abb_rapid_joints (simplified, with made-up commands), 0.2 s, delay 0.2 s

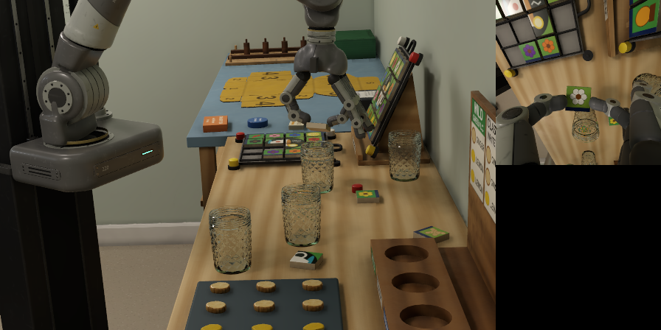R joints -17 24 29 101 -34 73 14, 452 332 114, -4 -5 -100, 95 30 -5, 35, tips 0 -31 159, 30 104 173, 0 28 160, -30 96 176. Torso joints 686. Base. Camera 1367 -1140 563, -58 76 -30, 81 59 -6
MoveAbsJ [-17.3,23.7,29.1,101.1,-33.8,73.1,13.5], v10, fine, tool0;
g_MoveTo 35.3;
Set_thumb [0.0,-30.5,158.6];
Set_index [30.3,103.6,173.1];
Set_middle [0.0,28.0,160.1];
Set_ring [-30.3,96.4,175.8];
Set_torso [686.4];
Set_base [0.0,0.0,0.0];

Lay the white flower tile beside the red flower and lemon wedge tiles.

MoveAbsJ [-15.7,28.4,37.9,98.1,-36.9,81.1,-16.4], v200, fine, tool0;
g_MoveTo 20.3;
Set_thumb [0.0,-18.5,152.7];
Set_index [30.3,106.2,170.8];
Set_middle [0.0,10.1,152.1];
Set_ring [-30.3,95.1,176.4];
Set_torso [687.9];
Set_base [-0.1,0.0,0.0];
